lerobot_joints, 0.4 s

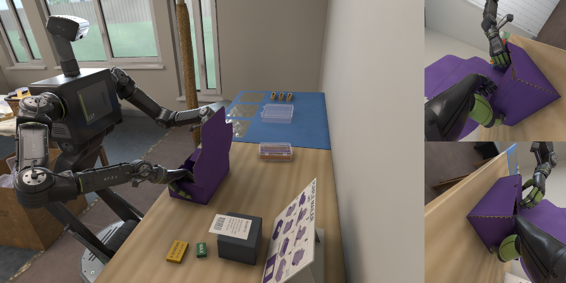R joints 58 47 -83 102 46 -28 -29, 532 -116 30, 63 -5 -77, 9 100 1, 5, tips 10 36 123, 20 55 124, 5 56 124, -13 56 121, -27 57 109. L joints 30 23 -19 85 83 -64 -87, 559 102 78, 49 -36 -80, 5 92 -38, 58, tips 15 -12 124, 21 -87 126, 4 -84 125, -12 -82 122, -28 -84 109. Torso joints 418. Base. Camera 904 -820 658, -31 83 -46, 95 31 -8
{"right_j1.pos": 58.2, "right_j2.pos": 47.1, "right_j3.pos": -83.1, "right_j4.pos": 102.2, "right_j5.pos": 45.8, "right_j6.pos": -28.3, "right_j7.pos": -29.0, "right_grip.pos": 5, "right_thumb_x.pos": 9.6, "right_thumb_y.pos": 35.7, "right_thumb_z.pos": 123.1, "right_index_x.pos": 20.4, "right_index_y.pos": 55.4, "right_index_z.pos": 123.8, "right_middle_x.pos": 4.6, "right_middle_y.pos": 56.1, "right_middle_z.pos": 123.8, "right_ring_x.pos": -12.6, "right_ring_y.pos": 55.7, "right_ring_z.pos": 121.3, "right_little_x.pos": -27.0, "right_little_y.pos": 56.8, "right_little_z.pos": 108.9, "left_j1.pos": 30.5, "left_j2.pos": 23.5, "left_j3.pos": -19.4, "left_j4.pos": 84.6, "left_j5.pos": 82.8, "left_j6.pos": -64.1, "left_j7.pos": -86.5, "left_grip.pos": 61, "left_thumb_x.pos": 15.2, "left_thumb_y.pos": -11.8, "left_thumb_z.pos": 124.1, "left_index_x.pos": 21.1, "left_index_y.pos": -86.8, "left_index_z.pos": 125.5, "left_middle_x.pos": 4.1, "left_middle_y.pos": -83.7, "left_middle_z.pos": 125.2, "left_ring_x.pos": -12.4, "left_ring_y.pos": -82.2, "left_ring_z.pos": 121.7, "left_little_x.pos": -27.5, "left_little_y.pos": -83.7, "left_little_z.pos": 108.9, "t1.pos": 418.1, "forward.pos": 0.0, "left.pos": 0.0, "turn_left.pos": 0.0}

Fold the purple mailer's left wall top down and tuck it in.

{"right_j1.pos": 57.5, "right_j2.pos": 47.2, "right_j3.pos": -83.5, "right_j4.pos": 101.4, "right_j5.pos": 45.3, "right_j6.pos": -26.7, "right_j7.pos": -29.8, "right_grip.pos": 0, "right_thumb_x.pos": 13.8, "right_thumb_y.pos": 51.8, "right_thumb_z.pos": 117.1, "right_index_x.pos": 20.1, "right_index_y.pos": 50.0, "right_index_z.pos": 121.3, "right_middle_x.pos": 4.7, "right_middle_y.pos": 53.7, "right_middle_z.pos": 123.0, "right_ring_x.pos": -11.8, "right_ring_y.pos": 52.7, "right_ring_z.pos": 120.4, "right_little_x.pos": -27.5, "right_little_y.pos": 56.1, "right_little_z.pos": 108.8, "left_j1.pos": 32.1, "left_j2.pos": 24.9, "left_j3.pos": -24.2, "left_j4.pos": 88.1, "left_j5.pos": 73.3, "left_j6.pos": -64.1, "left_j7.pos": -81.5, "left_grip.pos": 47, "left_thumb_x.pos": 15.5, "left_thumb_y.pos": -18.6, "left_thumb_z.pos": 124.1, "left_index_x.pos": 21.1, "left_index_y.pos": -78.9, "left_index_z.pos": 125.4, "left_middle_x.pos": 4.1, "left_middle_y.pos": -79.7, "left_middle_z.pos": 125.2, "left_ring_x.pos": -12.4, "left_ring_y.pos": -77.9, "left_ring_z.pos": 121.7, "left_little_x.pos": -27.6, "left_little_y.pos": -79.6, "left_little_z.pos": 108.8, "t1.pos": 417.9, "forward.pos": 0.0, "left.pos": 0.0, "turn_left.pos": 0.0}
